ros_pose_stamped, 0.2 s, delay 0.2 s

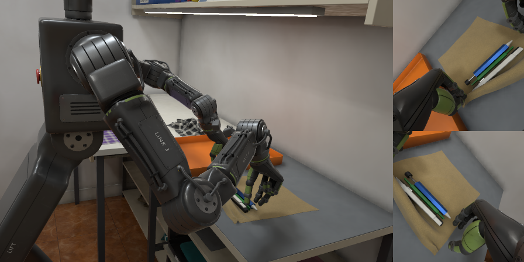R 465 -201 857, -19 -5 -98, 96 18 -20, 32, tips 11 10 125, 21 56 126, 4 57 126, -10 40 61, -21 40 55. L 459 21 855, -20 4 -98, -97 16 20, 0, tips 15 -39 122, 24 -44 123, 6 -42 123, -11 -43 56, -22 -42 51. Base. Camera -67 -891 1318, 41 86 -30, 91 -41 7
right_pose: {position: {x: 0.4649, y: -0.2015, z: 0.8570}, orientation: {x: -0.634, y: -0.767, z: 0.083, w: 0.057}}
right_gripper: {position: 0.0317}
right_thumb: {thumb_x: 0.0112, thumb_y: 0.0098, thumb_z: 0.1246}
right_index: {index_x: 0.0214, index_y: 0.0564, index_z: 0.1256}
right_middle: {middle_x: 0.0036, middle_y: 0.0566, middle_z: 0.1255}
right_ring: {ring_x: -0.0098, ring_y: 0.0402, ring_z: 0.0611}
right_little: {little_x: -0.0208, little_y: 0.0399, little_z: 0.0554}
left_pose: {position: {x: 0.4587, y: 0.0210, z: 0.8550}, orientation: {x: 0.642, y: -0.760, z: -0.080, w: 0.063}}
left_gripper: {position: 0.0000}
left_thumb: {thumb_x: 0.0154, thumb_y: -0.0393, thumb_z: 0.1224}
left_index: {index_x: 0.0240, index_y: -0.0437, index_z: 0.1234}
left_middle: {middle_x: 0.0058, middle_y: -0.0416, middle_z: 0.1229}
left_ring: {ring_x: -0.0105, ring_y: -0.0427, ring_z: 0.0558}
left_little: {little_x: -0.0219, little_y: -0.0418, little_z: 0.0512}
base: {forward: 0.0000, left: 0.0000, turn_left: 0.000}

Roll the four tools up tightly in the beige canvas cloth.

right_pose: {position: {x: 0.4625, y: -0.2012, z: 0.8547}, orientation: {x: -0.642, y: -0.762, z: 0.075, w: 0.048}}
right_gripper: {position: 0.0323}
right_thumb: {thumb_x: 0.0109, thumb_y: 0.0098, thumb_z: 0.1245}
right_index: {index_x: 0.0206, index_y: 0.0573, index_z: 0.1257}
right_middle: {middle_x: 0.0044, middle_y: 0.0564, middle_z: 0.1256}
right_ring: {ring_x: -0.0099, ring_y: 0.0402, ring_z: 0.0612}
right_little: {little_x: -0.0203, little_y: 0.0400, little_z: 0.0555}
left_pose: {position: {x: 0.4586, y: 0.0209, z: 0.8551}, orientation: {x: 0.642, y: -0.760, z: -0.080, w: 0.063}}
left_thumb: {thumb_x: 0.0183, thumb_y: -0.0603, thumb_z: 0.1132}
left_index: {index_x: 0.0187, index_y: -0.0342, index_z: 0.1187}
left_middle: {middle_x: 0.0041, middle_y: -0.0338, middle_z: 0.1176}
left_ring: {ring_x: -0.0107, ring_y: -0.0426, ring_z: 0.0558}
left_little: {little_x: -0.0213, little_y: -0.0415, little_z: 0.0514}
base: {forward: -0.0002, left: 0.0002, turn_left: 0.000}
